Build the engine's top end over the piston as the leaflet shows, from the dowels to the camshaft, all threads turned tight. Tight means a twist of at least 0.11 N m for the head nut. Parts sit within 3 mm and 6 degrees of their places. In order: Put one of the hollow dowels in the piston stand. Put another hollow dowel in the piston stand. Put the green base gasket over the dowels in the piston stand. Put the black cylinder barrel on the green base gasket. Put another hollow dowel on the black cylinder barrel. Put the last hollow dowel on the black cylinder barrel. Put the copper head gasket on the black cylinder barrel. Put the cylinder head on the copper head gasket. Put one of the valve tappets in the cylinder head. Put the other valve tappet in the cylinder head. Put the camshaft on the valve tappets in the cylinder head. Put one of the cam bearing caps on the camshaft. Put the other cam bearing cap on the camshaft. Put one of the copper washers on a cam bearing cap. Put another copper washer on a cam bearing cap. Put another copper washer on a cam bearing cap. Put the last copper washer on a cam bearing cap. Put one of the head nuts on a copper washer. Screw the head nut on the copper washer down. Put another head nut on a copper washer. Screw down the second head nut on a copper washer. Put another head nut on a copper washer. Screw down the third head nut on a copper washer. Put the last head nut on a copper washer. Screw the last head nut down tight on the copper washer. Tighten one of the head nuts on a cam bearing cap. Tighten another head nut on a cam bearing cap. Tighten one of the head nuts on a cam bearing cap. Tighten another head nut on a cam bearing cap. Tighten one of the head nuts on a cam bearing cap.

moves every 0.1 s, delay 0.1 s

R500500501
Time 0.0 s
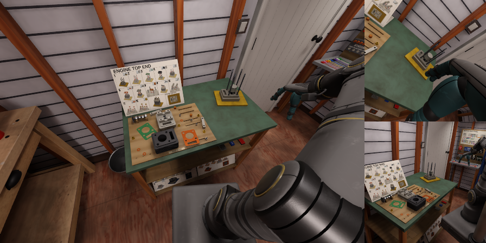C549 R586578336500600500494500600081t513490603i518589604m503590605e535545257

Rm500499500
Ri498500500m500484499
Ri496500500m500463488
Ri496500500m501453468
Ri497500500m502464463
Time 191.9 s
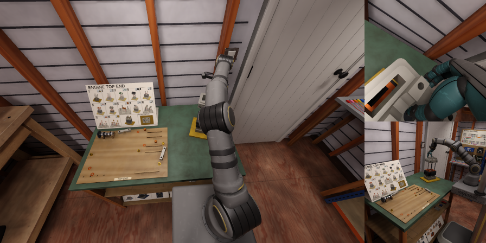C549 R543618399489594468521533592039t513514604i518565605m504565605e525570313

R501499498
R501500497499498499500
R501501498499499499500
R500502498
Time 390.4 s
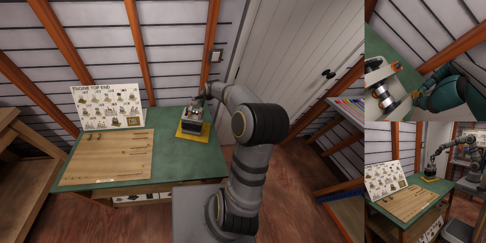C549 R529630394500600499497501600002t512530605i513550606m506538559e540555295

Rt501496500
Rt497497500i503503500
Rt492500500i507500500
Rt489504500i510496500
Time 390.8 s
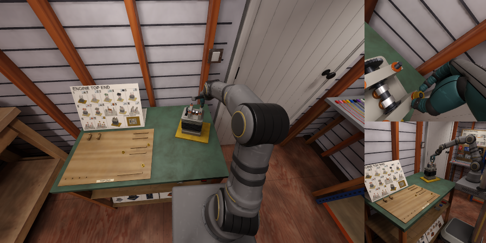C549 R529630394500600499497501600008t511526605i514555606m506538559e540555295

Rt491505500i509495500
Rt497507499i503493499
Rt504509499i497491498
Rt509511498i495489497
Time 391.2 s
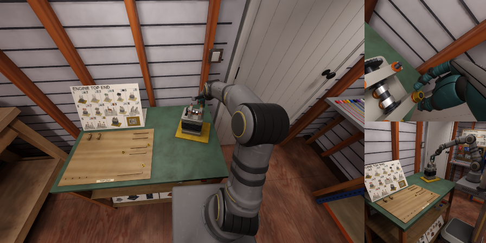C549 R529630394500600499497501600000t502531605i523549605m506538559e540555295

Rt510507499i496493498
hold
Rt510506499i497494498
Rt509508498
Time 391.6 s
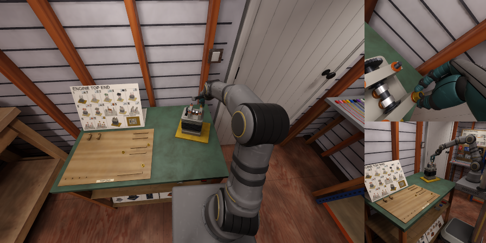C549 R529630394500600499497501600000t505532605i520547605m506538559e540555295

Rt509509497i497493497
Ri497492497
Rt509510496i496492496
hold
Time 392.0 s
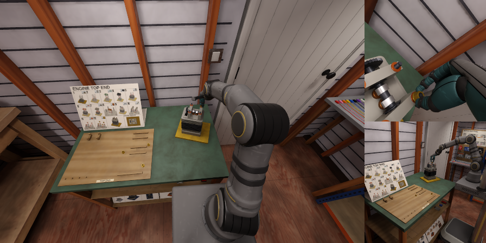C549 R529630394500600499497501600000t508530605i517549606m506538559e540555295

Rt508511496
Rt503500500i499501500
Rt502497500i499503500
Rt501496500i499505500
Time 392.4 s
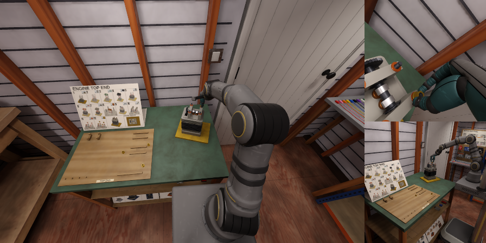C549 R529630394500600499497501600003t512529605i513551606m506538559e540555295

Rt499497500i501503500
Rt494499500i505501500
Rt490502500i509498500
Rt490505500i510495500
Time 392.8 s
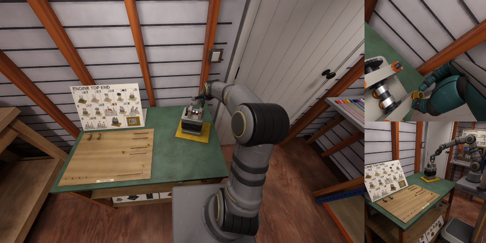C549 R529630394500600499497501600008t509526605i516554606m506538559e540555295

Rt495506500i506494500
Rt502508499i500492499
Rt507511498i495490497
Rt509511498i495489497
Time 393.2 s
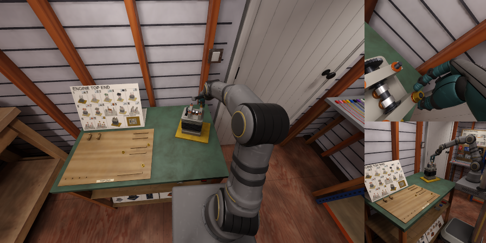C549 R529630394500600499498501600000t503532605i522547605m506538559e540555295

Rt509506499i496494498
Rt510506499
Rt510507498
Ri497493497
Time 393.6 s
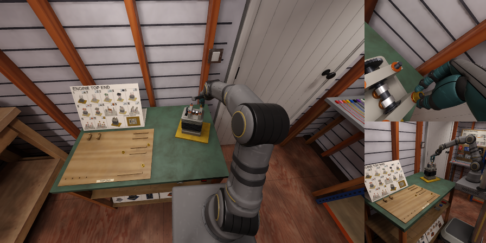C549 R529630394500600499497501600000t506531605i519547606m506538559e540555295

Rt509509497
Rt509510496i497492496
Rt508511496
hold
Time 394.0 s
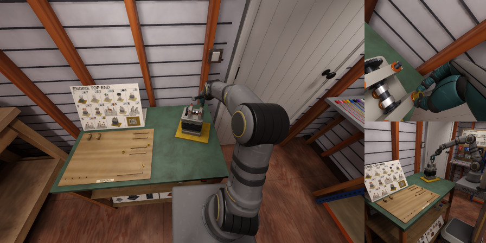C549 R529630394500600499497501600001t510530605i515549606m506538559e540555295

Ri500490497
Rt502498500i498502500
Rt502495500i498505500
Rt501496500
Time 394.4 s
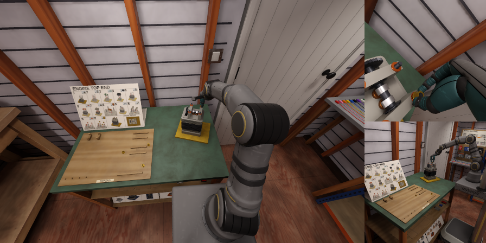C549 R529630394500600499497501600004t512528605i513551606m506538559e540555295

R501500500t496498500i503502500
Rt491501500i508499500
Rt489504500i510496500
Rt493506500i508495500
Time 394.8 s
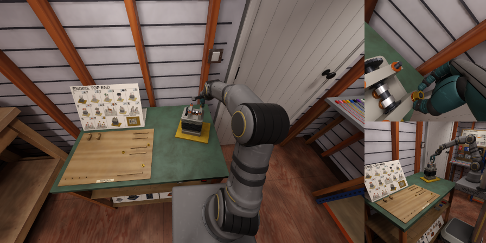C549 R529630394500600499497501600007t507526605i518554606m506538559e540555295

Rt499508499i502493499
Rt506510499i497491498
Rt509511498i495489497
Rt510507499i496493498
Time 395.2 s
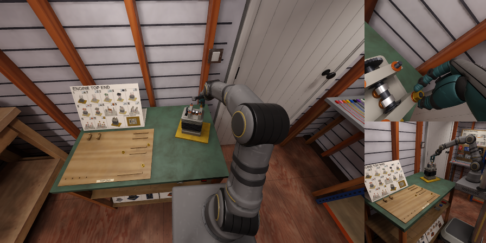C549 R529631394500600499498501600000t504533605i521546605m506538559e540555295

Ri497494498
Rt509506498i497494497
Rt509508498i497493497
Rt509509497i497492497
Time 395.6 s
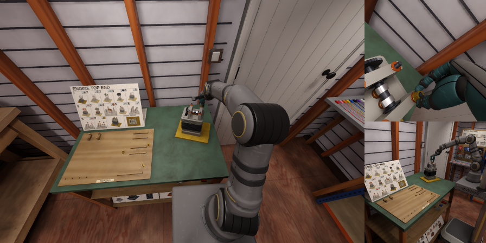C549 R529630394500600499497501600000t506532605i519548606m506538559e540555295

Ri497492497
Rt509510496i497491496
hold
Ri499490497
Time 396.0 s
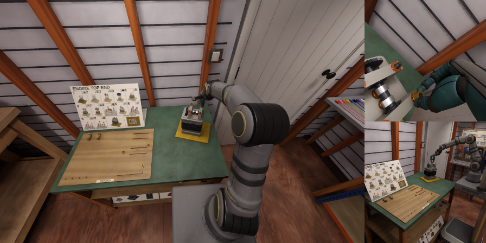C549 R529630394500600499497501600001t510530605i515550606m506538559e540555295

Rt503499500i499501500
Rt502496500i499504500
Rt501496500i499504500
Rt498497500i502503500
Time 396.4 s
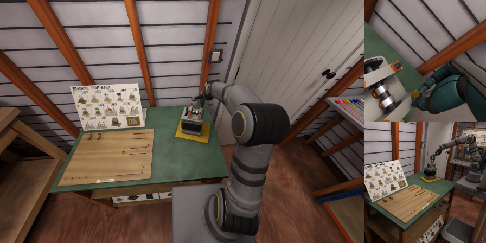C549 R529630394500600499497501600005t513527605i513553606m506538559e540555295

Rt493500500i507501500
Rt489503500i510497500
Rt490505500i509495500
Rt496506499i504494499
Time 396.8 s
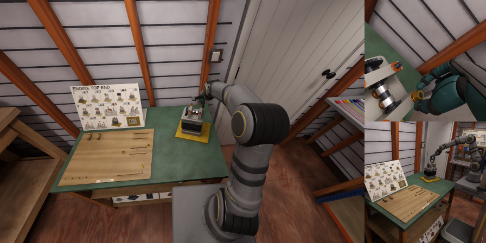C549 R529630394500600499497501600006t505527605i521553606m506538559e540555295

Rt503509499i498492498
Rt508511498i495489497
Rt510507499i495492498
hold
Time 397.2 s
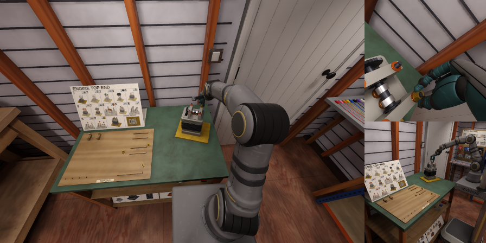C549 R529630394500600499498501600000t504533605i521546605m506538559e540555295

Rt509507499i497494498
Rt508508498
Rt508509497i497493497
Rt509509497
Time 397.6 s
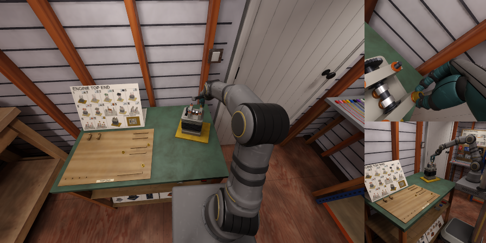C549 R529630394500600499497501600000t507531605i519548606m506538559e540555295

Rt509510496i497491496
hold
Rt507511496
R500500500t503500500i499500500
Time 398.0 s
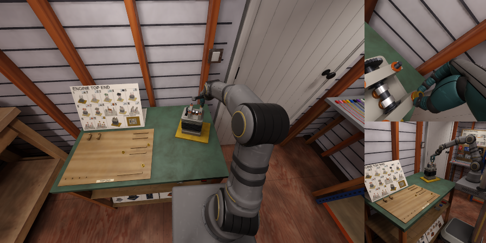C549 R529630394500600499497501600002t511530605i514550606m506538559e540555295

Rt502498500i499503500
Rt502496500i499505500
Rt500497500
Rt495498500i504502500
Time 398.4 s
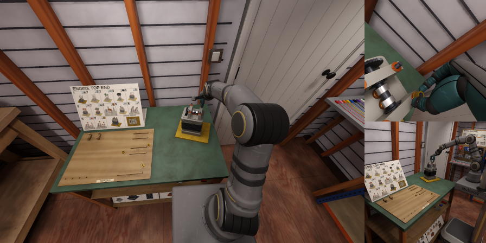C549 R529631394500600499497501600006t513527605i513554606m506538559e540555295

Rt490502500i508498500
Rt489505500i510495500
Rt493506499i506494499
Rt500508499i501493499
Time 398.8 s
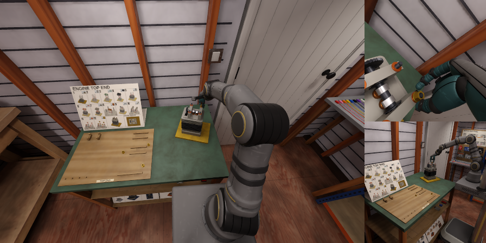C549 R529631394500600499498501600004t503528605i522552606m506538559e540555295

Rt506510499i496490498
Rt509511498i495489497
Rt510507499i496494498
hold
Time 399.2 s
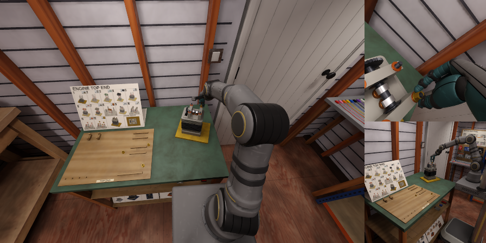C549 R529631394500600499497501600000t503534604i520546605m506538559e540555295

Rt510507498
Ri498493497
Rt509509497i497492497
Rt509509497
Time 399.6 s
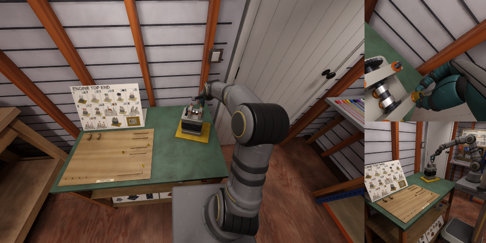C549 R529631394500600499497501600000t506531605i518548606m506538559e540555295

Rt509510496i497491496
hold
hold
Rt503499500i499502500
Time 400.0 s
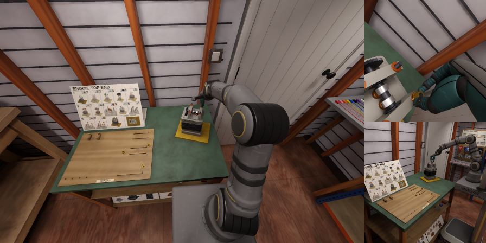C549 R529631394500600499497501600002t511530605i513550606m506538559e540555295

Rt502496500i499505500
Rt501496500
Rt497497500i503503500
Rt492500500i507500500
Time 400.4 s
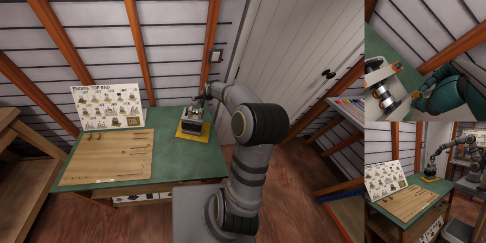C549 R529631394500600499497501600007t513526605i513554606m506538559e540555295

Rt489504500i510496500
Rt491505500i509495500
Rt497507499i503494499
Rt505509499i498491498
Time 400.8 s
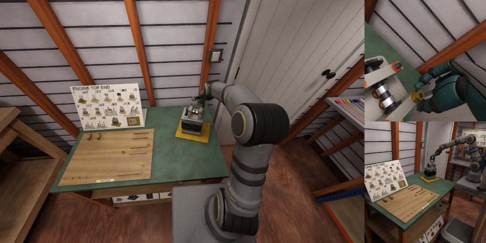C549 R529631394500600499497501600003t502529605i523551606m506538559e540555295

Rt509511498i495489497
Rt510507499i495492498
hold
Rt509507499i497494498
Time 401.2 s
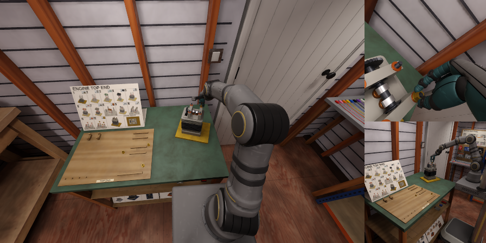C549 R529631394500600499497501600000t505532605i520546605m506538559e540555295

Rt509508498
Rt509509497i497493497
hold
Rt509510496i497492496
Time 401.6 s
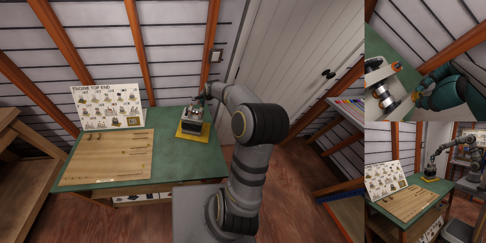C549 R529630394500600499497501600000t507531605i517548606m506538559e540555295

Rt508511496
hold
Rt503500500i498501500
Rt502497500i498503500
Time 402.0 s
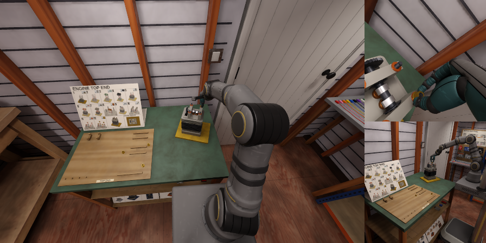C549 R529631394500600499497501600002t511530605i514550605m506538559e540555295

Rt502496500i499505500
Rt499497500i501503500
R501500500t494499500i505501500
Rt490502500i509498500
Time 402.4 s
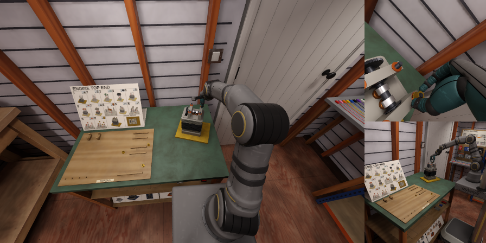C549 R529631394500600499497501600008t512526605i514555606m506538559e540555295

Rt490505500i510495500
Rt495506500i506494500
Rt502508499i500492499
Rt507511498i495490497
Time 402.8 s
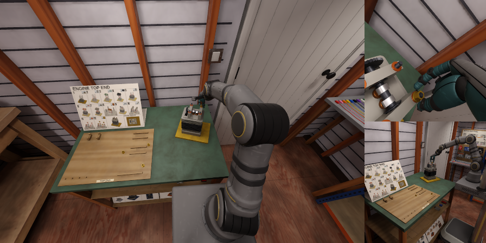C549 R529631394500600499497501600001t502530605i524549606m506538559e540555295

Rt509511498i495489497
Rt509506499i496494498
hold
Rt510507498i497494497
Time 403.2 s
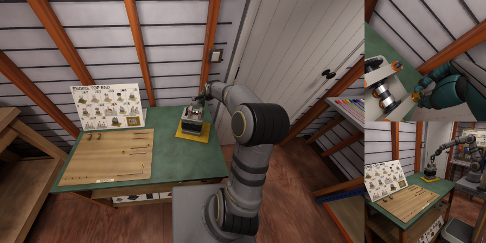C549 R529631394500600499497501600000t505533605i520546606m506538559e540555295

Ri497493497
Rt509509497i497492497
Rt509510497i497492497
Ri497491496
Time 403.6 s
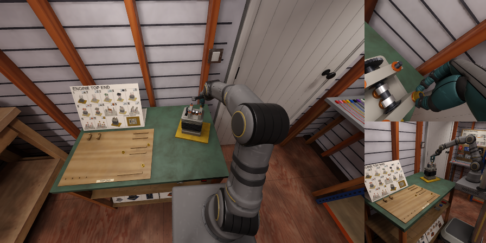C549 R529631394500600499497501600000t508531605i517549606m506538559e540555295

Rt508511496
hold
Rt502498499i499502500
Rt501495500i499505500
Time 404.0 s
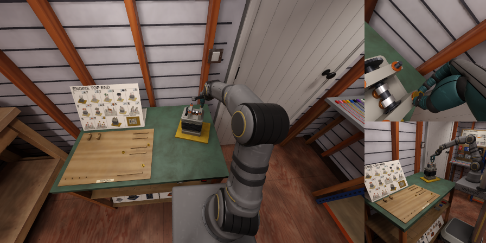C549 R529631394500600499497501600002t513530605i513550606m506538559e540555295

Ri500504500
Rt496498500i504502500
Rt491501500i508499500
Rt489504500i510496500
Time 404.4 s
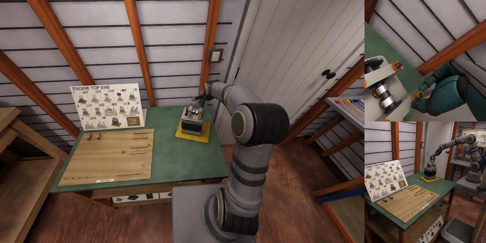C549 R529631394500600499497501600008t511526605i515554606m506538559e540555295

Rt492506500i507495500
Rt499507499i502493499
Rt506510499i497491498
Rt509511498i495489497
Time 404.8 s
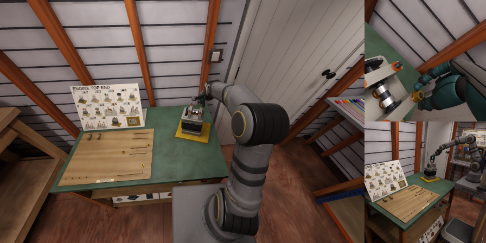C549 R529631394500600499498501600000t503532605i523548605m506538559e540555295

Rt510507499i496493498
hold
Ri497494497
Rt509508498i497493497
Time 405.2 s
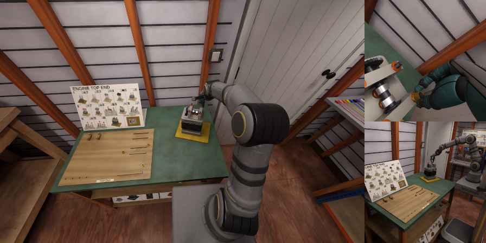C549 R529631394500600499497501600000t506532605i520547606m506538559e540555295

Rt509509497i497493497
Ri497492497
Rt509510496i497491496
hold
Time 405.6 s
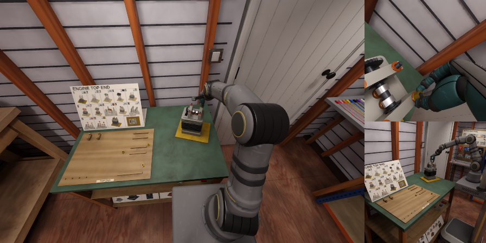C549 R529631394500600499497501600000t508530605i516549606m506538559e540555295

Ri499490497
Rt503499500i499501500
Rt502496500i499504500
Rt501496500i499504500
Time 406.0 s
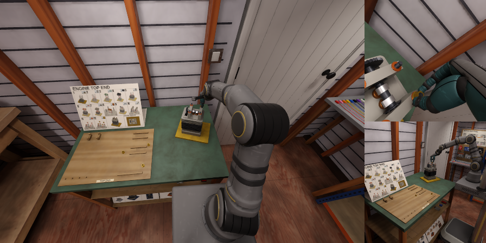C549 R529631394500600499497501600003t512529605i513551606m506538559e540555295

Rt498497500i502503500
Rt493500500i506500500
Rt490503500i510497500
Rt490505500i509495500
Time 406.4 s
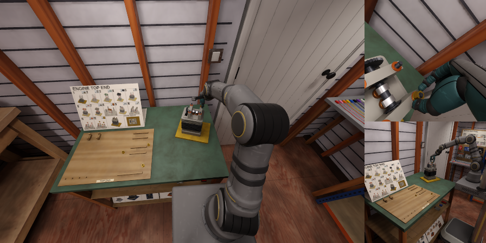C549 R529631394500600499497501600007t509526605i517554606m506538559e540555295

Rt496506499i504494499
Rt503509499i498492498
Rt508511498i495489497
Rt510507499i495492498
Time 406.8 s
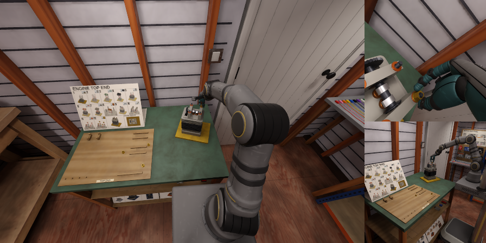C549 R529631394500600499498501600000t503533605i522547605m506538559e540555295

Ri497494498
Ri497494498
Rt509508498
Ri497493497
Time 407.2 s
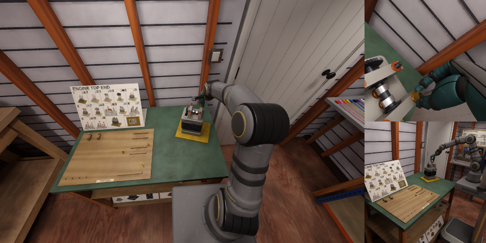C549 R529631394500600499497501600000t506531605i519547606m506538559e540555295

Rt509509497
Rt509510496i497491496
hold
hold
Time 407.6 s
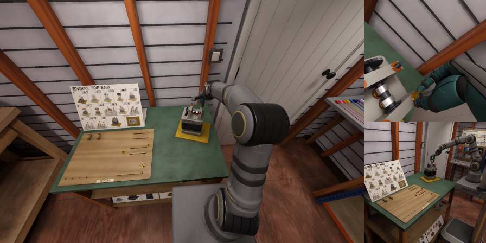C549 R529631394500600499497501600001t509530605i516550606m506538559e540555295

Rt503500500i498501500
Rt503498500i499503500
Rt503496500i499505500
Rt500496500
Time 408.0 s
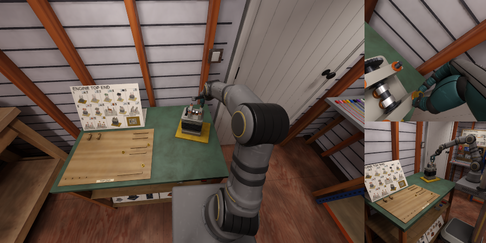C549 R529631394500600499497501600005t512528605i513552606m506538559e540555295

Rt495498500i504501500
Rt490502500i508498500
Rt489505500i510495500
Rt493506499i506494499
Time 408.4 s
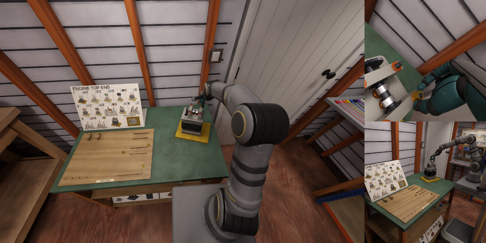C549 R529631394500600499497501600007t506526605i519554606m506538559e540555295

Rt501508499i501493499
Rt507510499i496490498
Rt509511498i495490497
Rt509507499i496494498
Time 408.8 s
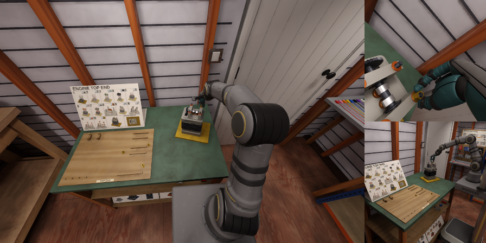C549 R529631394500600499498501600000t504533605i521546605m506538559e540555295

Rt509507499
Rt510507498
Ri497494497
Rt507509497i497493497
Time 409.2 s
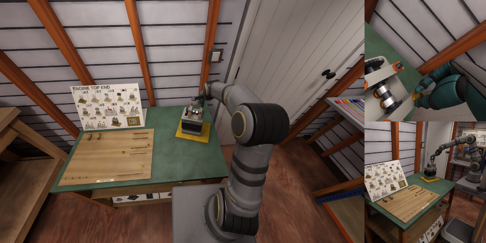C549 R530628391500600499496501600000t509531605i519547605m506538559e542552293

R502500501t507510496i497493497
Ri498492497
Rt505511496
Ri499492497
